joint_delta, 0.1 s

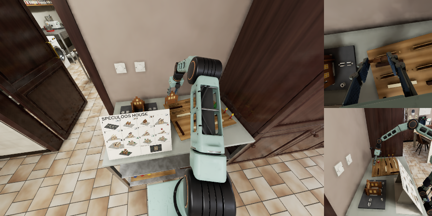R joints 15 53 11 65 -3 44 -17, 747 -89 176, 34 5 -94, 15 -99 0, 53. Torso joints 403. Base. Camera 1 122 743, 71 -11 -70, -16 -99 0

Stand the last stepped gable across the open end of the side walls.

R450448482552494494561490 B500500500
